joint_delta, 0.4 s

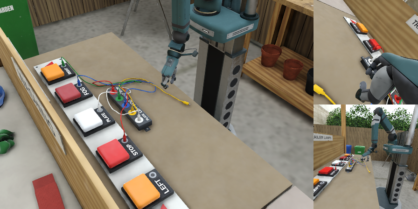R joints -22 41 144 -44 1, 406 153 112, 2 2 -100, 94 35 3, 13, tips 17 27 106, 17 67 108, 7 44 74. Torso joints 779. Base. Camera 1110 1033 1005, -43 -60 -67, -81 59 0

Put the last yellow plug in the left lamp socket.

R474653487379635501t500500500i500500500m500500500 B500500500
